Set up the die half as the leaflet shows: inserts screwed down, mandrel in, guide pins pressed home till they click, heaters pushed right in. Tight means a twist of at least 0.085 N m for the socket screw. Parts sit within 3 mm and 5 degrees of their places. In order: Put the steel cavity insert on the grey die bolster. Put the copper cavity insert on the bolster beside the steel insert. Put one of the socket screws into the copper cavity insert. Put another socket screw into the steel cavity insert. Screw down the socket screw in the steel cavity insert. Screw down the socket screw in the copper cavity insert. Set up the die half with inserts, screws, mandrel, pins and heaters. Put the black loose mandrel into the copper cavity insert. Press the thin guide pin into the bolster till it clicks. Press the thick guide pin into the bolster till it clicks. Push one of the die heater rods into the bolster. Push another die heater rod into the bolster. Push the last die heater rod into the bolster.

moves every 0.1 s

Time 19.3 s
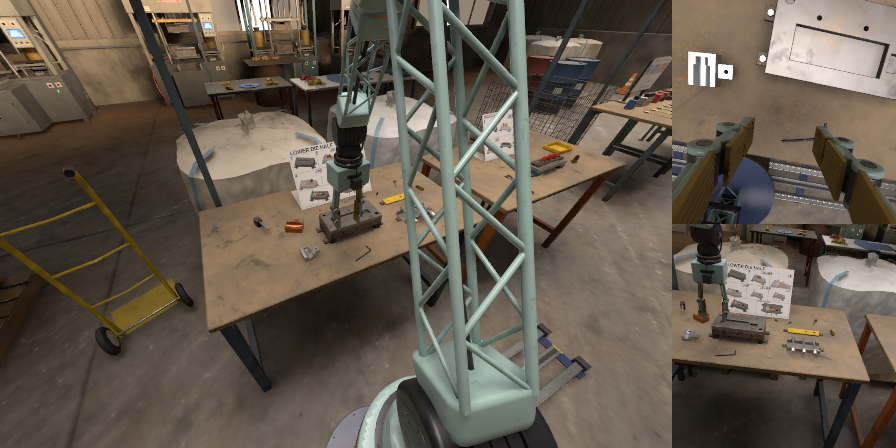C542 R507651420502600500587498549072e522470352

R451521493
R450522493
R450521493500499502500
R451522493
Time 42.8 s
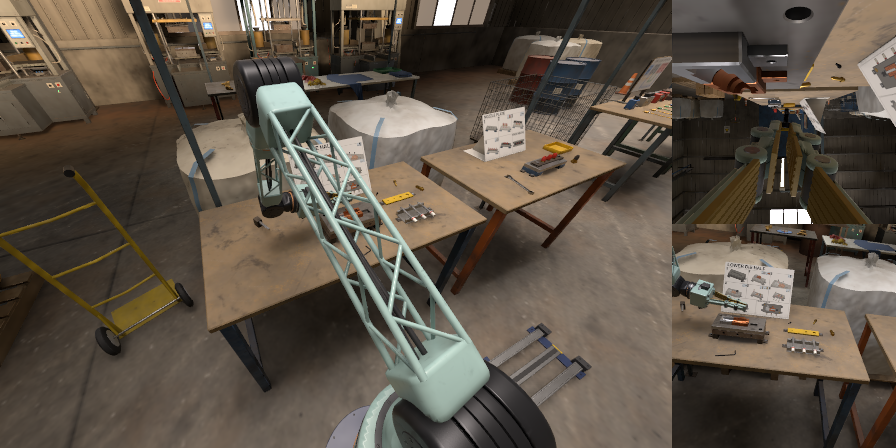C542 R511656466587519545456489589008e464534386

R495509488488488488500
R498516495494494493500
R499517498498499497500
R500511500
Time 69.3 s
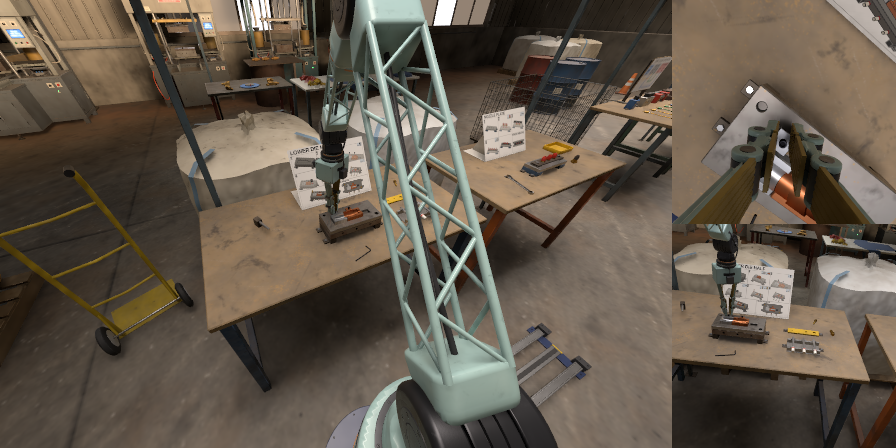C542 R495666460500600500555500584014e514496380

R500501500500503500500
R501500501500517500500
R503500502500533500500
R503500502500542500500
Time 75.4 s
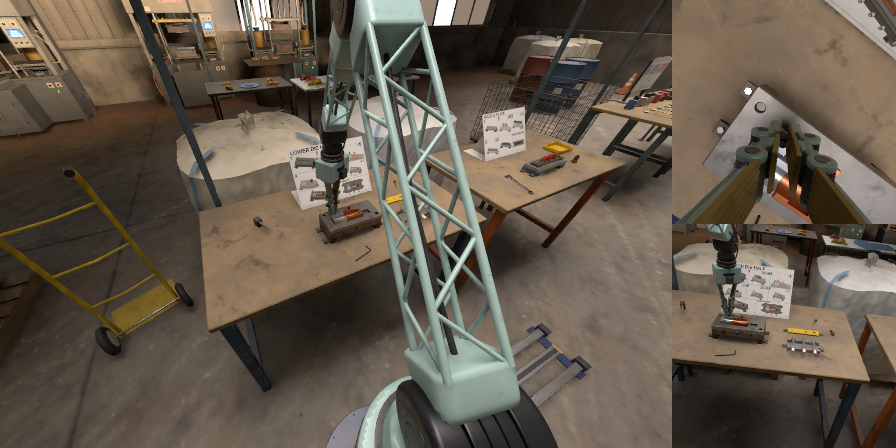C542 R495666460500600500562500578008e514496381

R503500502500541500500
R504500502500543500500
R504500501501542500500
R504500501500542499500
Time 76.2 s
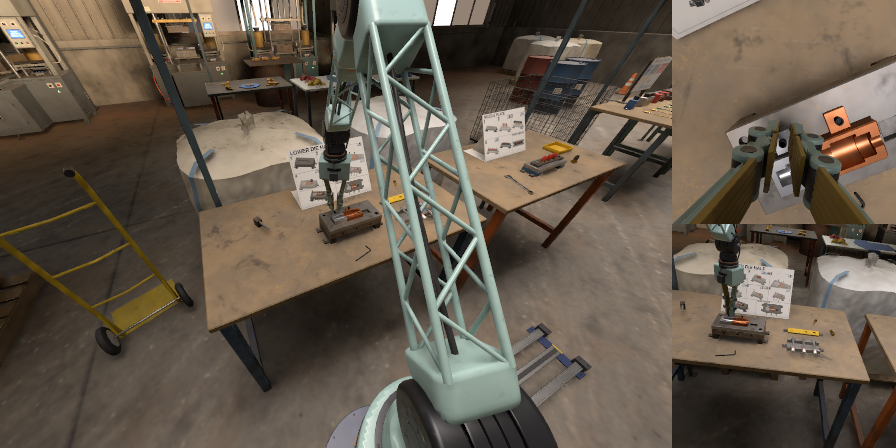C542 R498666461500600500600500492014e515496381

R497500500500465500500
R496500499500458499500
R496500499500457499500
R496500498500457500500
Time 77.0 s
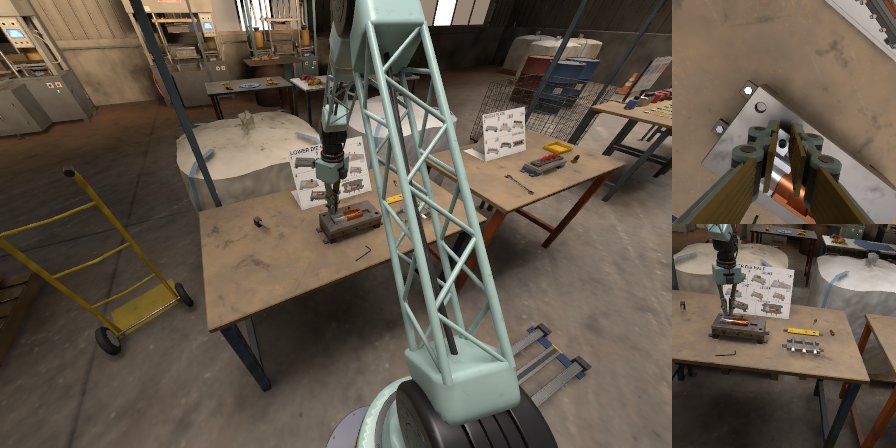C542 R495666460500600500555500583013e514496380

R501500501500520500500
R503501502500535500500
R503501502500542500500
R504501502500543500500
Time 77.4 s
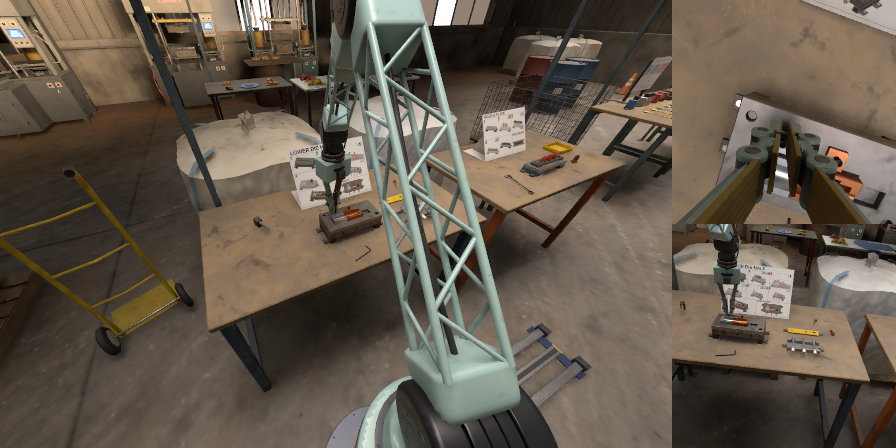C542 R496666461500600500585500553007e514497381

R504500501500543500500
R504500501500544500500
R504500500500536500510
R502500500500519499506
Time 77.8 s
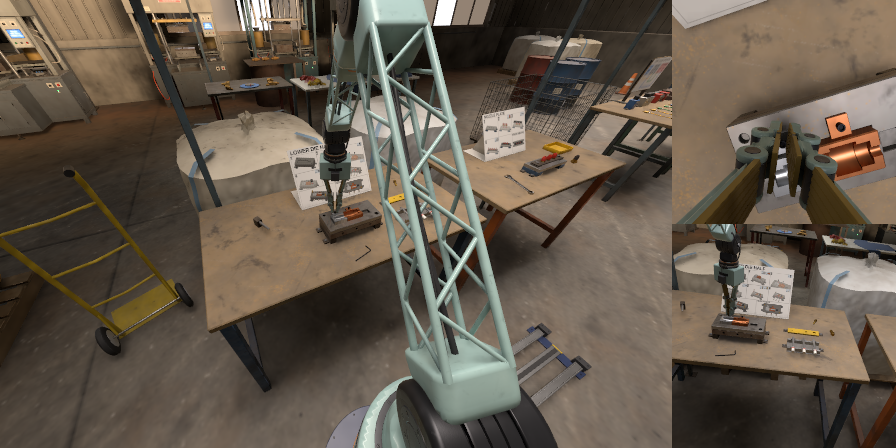C542 R497666461499600500600501496007e515496381

R500500500500498499500
R497501500500476500500
R497500500500462500500
R496500499500457500500
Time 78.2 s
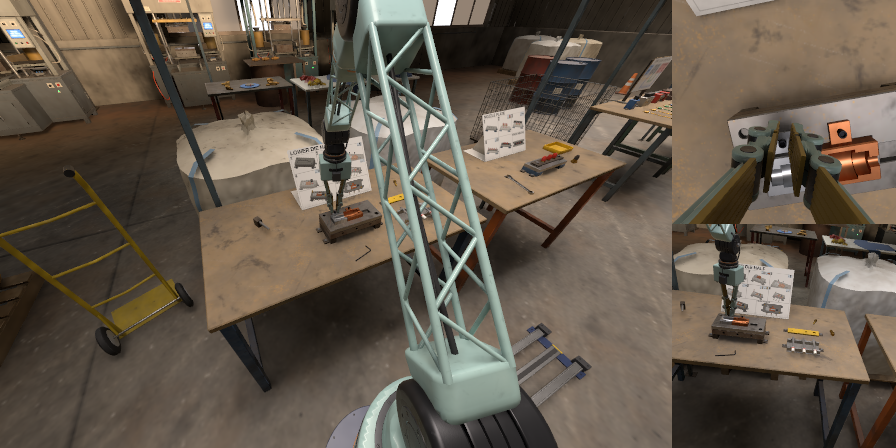C542 R497666461500600500598500521014e515497381

R496500498500457500500
R496500498500458500500
R497500498500458500500
R498500498500467500486
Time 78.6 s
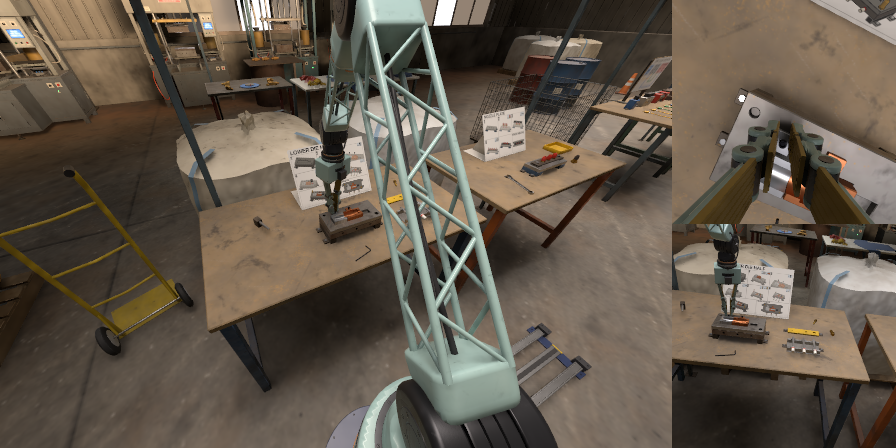C542 R495666460500600500567500574014e514497381

R499500499500484500500
R500500500500505500500
R502500502500526500500
R503500502500539500500
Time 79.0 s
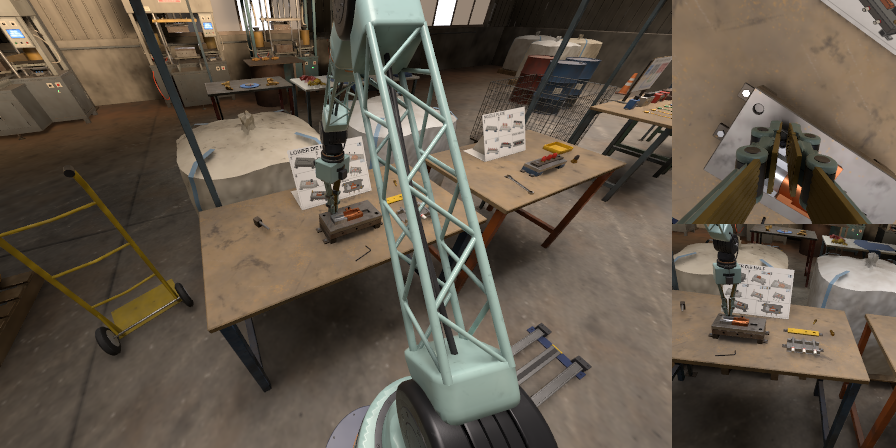C542 R495666460500600500568500573008e514497381

R503500502500543500500
R504500502500543500500
R504500501500543499500
R504500501500542499510
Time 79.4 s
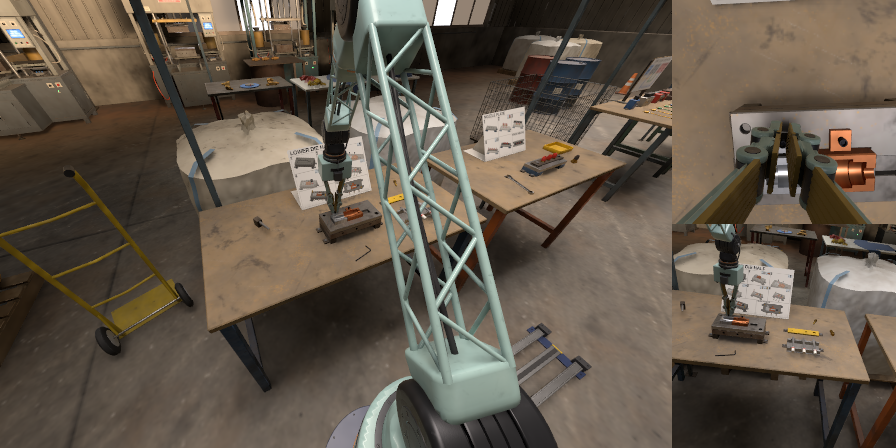C542 R497666461499600500598501519007e515497381

R503500500500530499506
R501500500500514500500
R499500500500491500500
R498500500500471499500
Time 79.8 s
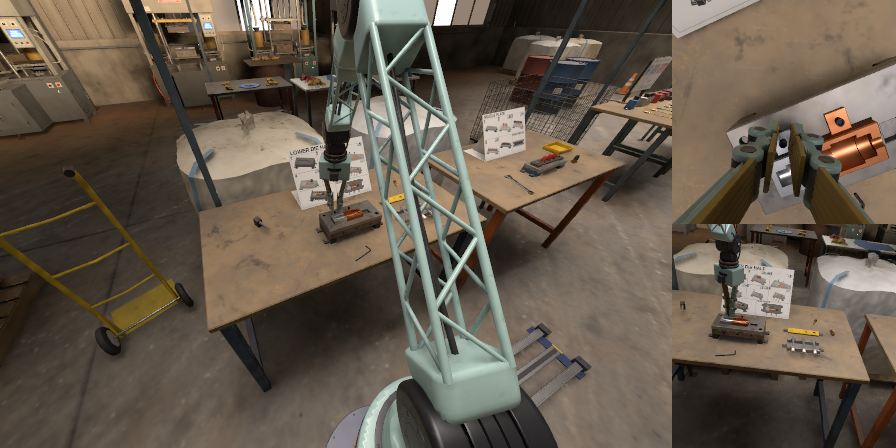C542 R497666461499600500600501497014e515497381

R497500500500459499500
R496500499500457500500
R496500498500457500500
R496500497500458500500
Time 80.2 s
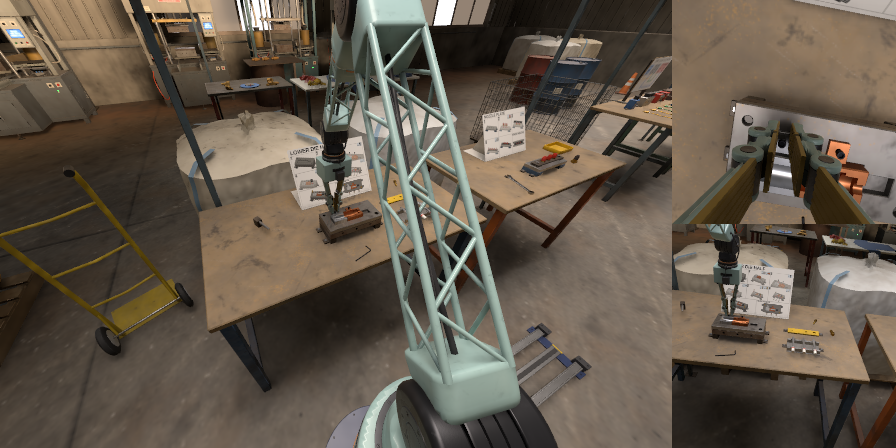C542 R496666461500600500584500555014e514497381

R496499497500459500500
R498500498500471500500
hold
hold
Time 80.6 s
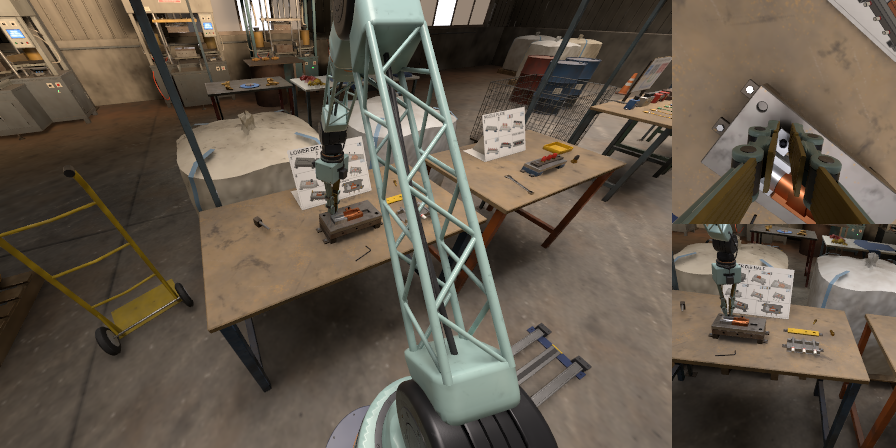C542 R495666460500600500554500584014e513496380

hold
R500500500500501500486
R500500501500503500500
R501500502500517500500
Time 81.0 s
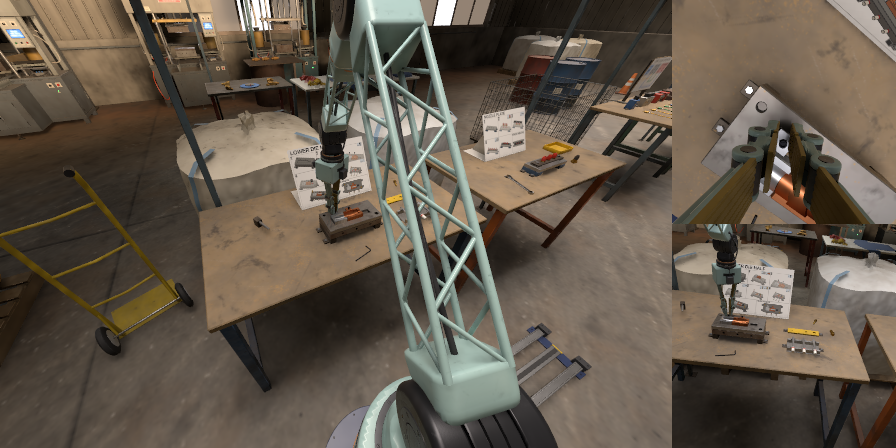C542 R495666460500600500556500583011e513496380

R503500502500533500500
R503500502500542500500
R504500502500543500500
R504500501500543500500
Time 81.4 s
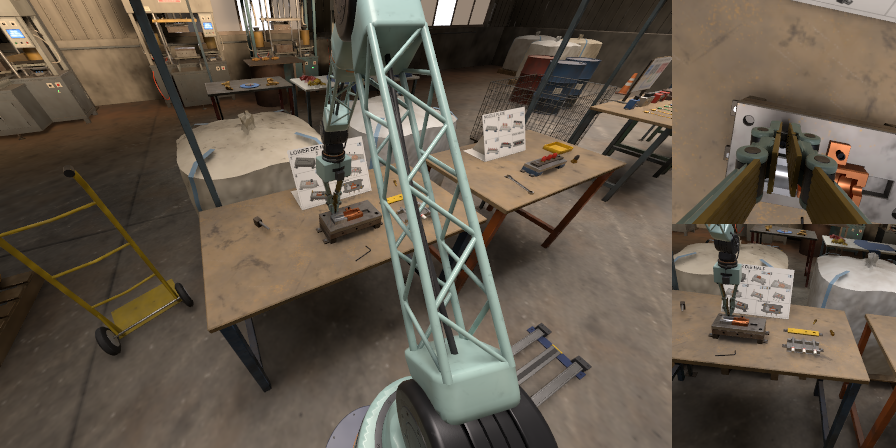C542 R496666461500600500591500542007e514497381

R504500501500543500500
R504500500500538499510
R502500500500523499506
R500500500500503500500
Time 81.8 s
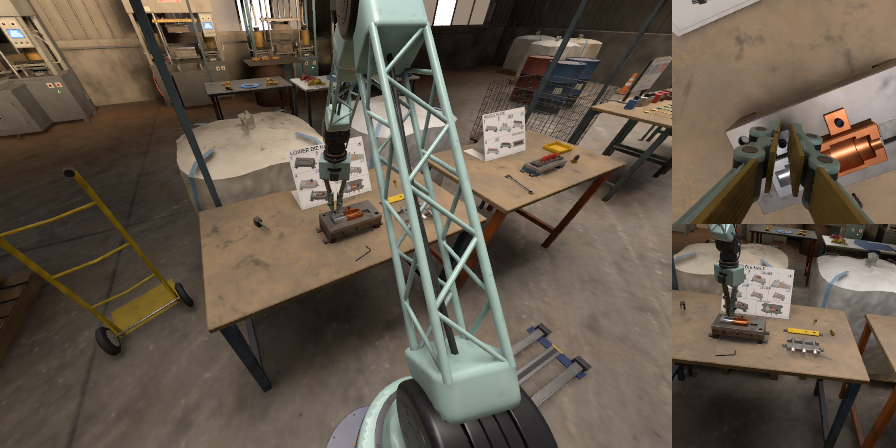C542 R498666461500600500600500492014e515497381

R498500500500480500500
R497500500500464500500
R496500499500457500500
R496500499500457500500
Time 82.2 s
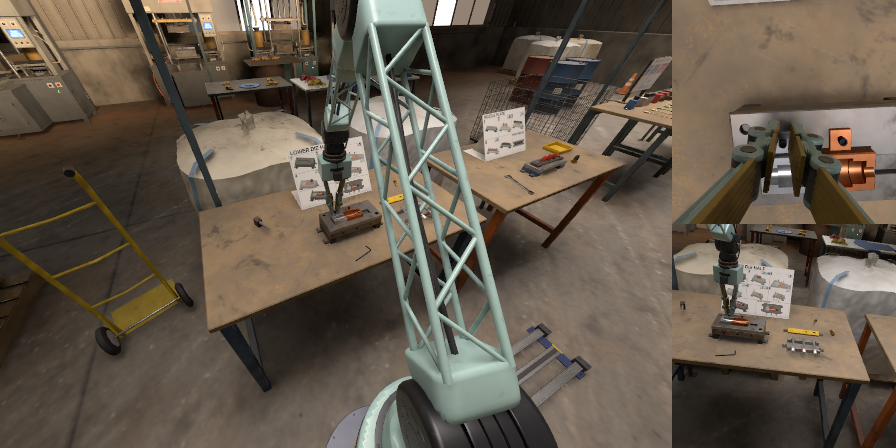C542 R496666461500600500594500533014e515497381

R496500498500457500500
R497500497501457500500
R498500497500464500486
R499500498500480500500
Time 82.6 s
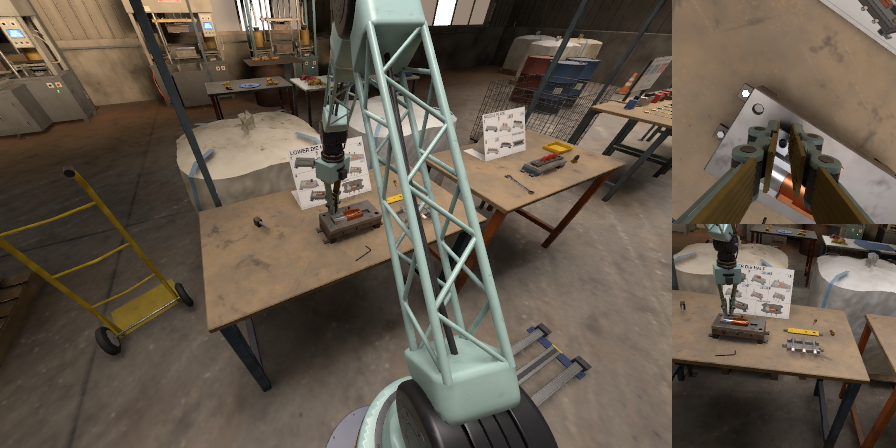C542 R495666460500600500559500581012e514496381

R500500501500501500500
R501501502500523500500
R502501503500537500500
R503501502500543500500
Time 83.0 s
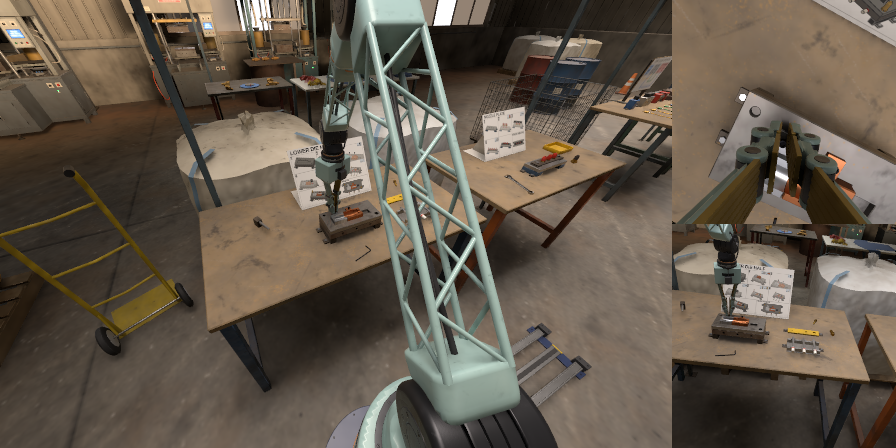C542 R496666461500600500576500565007e514497381

R504501502500544500500
R504501501500543500500
R504501501500543500500
R503501500500534499510
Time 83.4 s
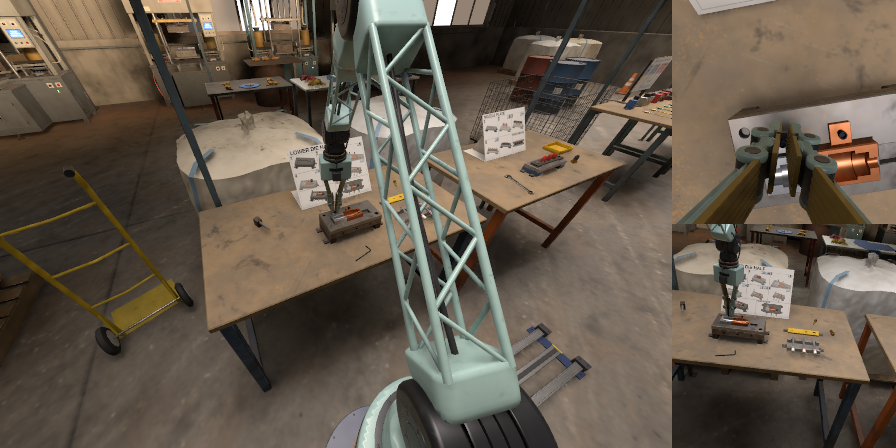C542 R497666461499600500600501507007e515497381

R502501500500518499506
R500501500500496499500
R498501500500474500500
R496501500500460500500
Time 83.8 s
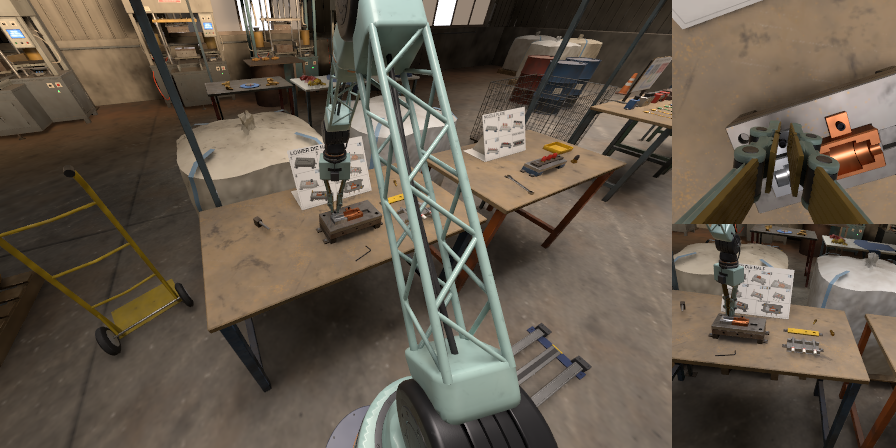C542 R497666461500600500600500507014e515497381

R496500499500457500500
R496499498500457500500
R497499498500457500500
R497499497501457500486
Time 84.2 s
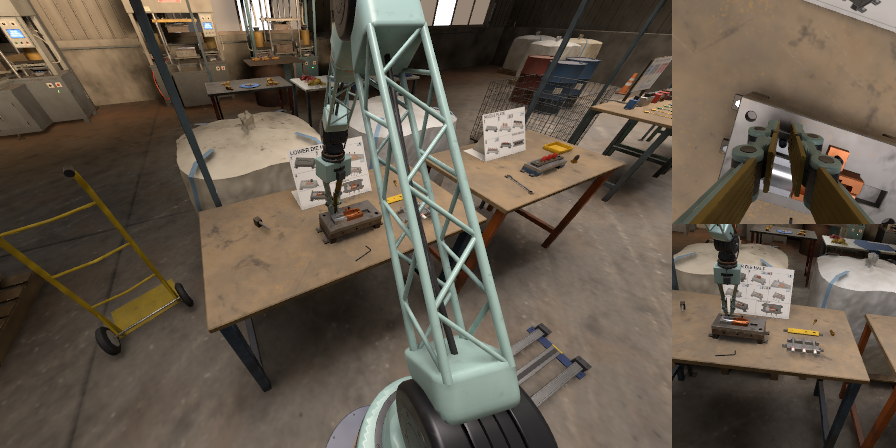C542 R496666461500600500576500565014e514497381

R498500498500469500500
R499500499500486500500
R500500501500508500500
R502500502500528500500
